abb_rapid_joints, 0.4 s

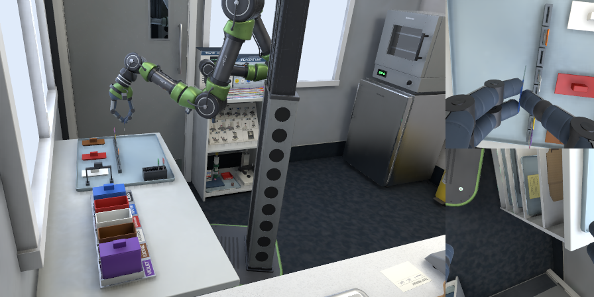R joints -12 -40 135 0 -112 -9, 225 -175 128, 35 18 -92, 87 31 39, 126, tips 0 -75 146, 12 74 147, -12 74 147. L joints -20 9 105 -25 -86 -145, 528 103 192, -7 2 -100, 94 34 -6, 0, tips 0 7 144, 12 -5 146, -12 -6 146. Torso joints 758. Base. Camera 136 1503 746, -2 -90 -43, -100 -1 7
T_ROB_R: MoveAbsJ [-12.1,-40.5,135.3,0.3,-112.0,-8.9], vmax, fine, tool0;
T_ROB_R: g_MoveTo 126.1;
T_ROB_R: Set_thumb [0.0,-74.9,145.6];
T_ROB_R: Set_index [11.5,73.7,146.7];
T_ROB_R: Set_middle [-11.5,73.7,146.7];
T_ROB_L: MoveAbsJ [-20.3,8.7,105.3,-24.6,-86.1,-145.0], vmax, fine, tool0;
T_ROB_L: g_MoveTo 0.0;
T_ROB_L: Set_thumb [0.0,7.2,144.3];
T_ROB_L: Set_index [11.5,-5.2,146.2];
T_ROB_L: Set_middle [-11.5,-6.2,145.7];
Set_torso [757.5];
Set_base [0.0,0.0,0.0];

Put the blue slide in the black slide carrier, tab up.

T_ROB_R: MoveAbsJ [-12.1,-40.4,135.3,0.2,-112.0,-8.8], vmax, fine, tool0;
T_ROB_R: Set_index [11.5,73.6,146.8];
T_ROB_R: Set_middle [-11.5,73.6,146.8];
T_ROB_L: MoveAbsJ [-14.0,-7.5,123.3,-26.4,-88.4,-154.0], vmax, fine, tool0;
T_ROB_L: Set_thumb [0.0,-6.2,137.2];
T_ROB_L: Set_index [11.5,6.5,140.8];
T_ROB_L: Set_middle [-11.5,3.7,141.5];
Set_base [0.2,-0.2,0.0];
